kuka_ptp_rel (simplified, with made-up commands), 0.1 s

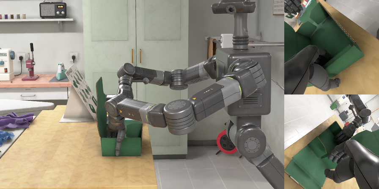R joints 57 51 -48 90 106 -77 -73, 477 -209 104, 18 16 -97, -16 98 13, 25, tips 15 27 124, 21 67 126, 4 67 125, -12 68 122, -27 70 109. L joints 69 32 -74 83 90 -66 -51, 501 83 21, 11 10 -99, 6 99 11, 44, tips 15 -16 125, 21 -74 125, 4 -77 125, -12 -77 122, -27 -79 110. Torso joints 315. Base. Camera 436 1831 581, -2 -98 -19, -100 2 -1

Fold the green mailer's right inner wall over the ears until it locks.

R: PTP_REL {A1 -1.12, A2 0.31, A3 1.44, A4 -3.23, A5 3.81, A6 -2.25, A7 -3.05}
R: GRIP(26.3)
L: GRIP(47.7)
